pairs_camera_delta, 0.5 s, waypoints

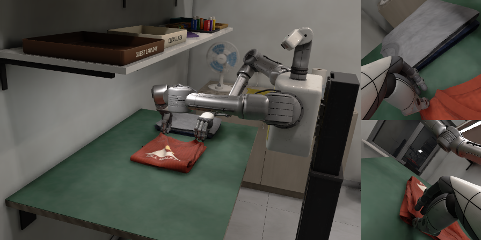R 112 92 1790, -26 96 -11, -35 -21 -91, 15, tips 16 35 134, 24 66 135, 6 66 135, -11 67 131. L -79 58 1864, -13 98 14, -29 10 -95, 15, tips 16 -35 135, 25 -66 136, 6 -66 135, -11 -66 131. Base. Camera 720, 6 -94 -33

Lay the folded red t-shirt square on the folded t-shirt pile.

R: position x=+1 y=-16 z=-6 rotation rx=+1.0 ry=+4.1 rz=-0.4 grip=+8 thumb thumb_x=+0 thumb_y=-5 thumb_z=+0 index index_x=+0 index_y=+5 index_z=+0 middle middle_x=+0 middle_y=+5 middle_z=+0 ring ring_x=+0 ring_y=+5 ring_z=+0 | L: position x=+1 y=-17 z=-6 rotation rx=+0.8 ry=-1.3 rz=-0.5 grip=+7 thumb thumb_x=+0 thumb_y=+3 thumb_z=+0 index index_x=+0 index_y=-3 index_z=+0 middle middle_x=+0 middle_y=-4 middle_z=+0 ring ring_x=+0 ring_y=-4 ring_z=+0 | base forward=+0 left=+0 turn_left=+0.0
